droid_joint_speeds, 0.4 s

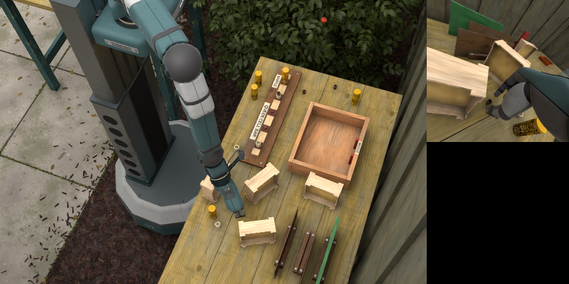R joints 38 80 92 -30 16, 507 -319 36, 13 11 -99, 63 -78 -1, 14, tips 15 26 125, 15 67 126, 7 43 74. Torso joints 940. Camera 800 -906 1662, -25 42 -87, 92 39 -8

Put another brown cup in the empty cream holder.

[-0.01, 0.04, -0.04, 0.00, 0.01, 0.86, 0.000, 0.008, 0.000, 0.001, -0.006, 0.000, 0.000, 0.000, 0.000, 0.000]
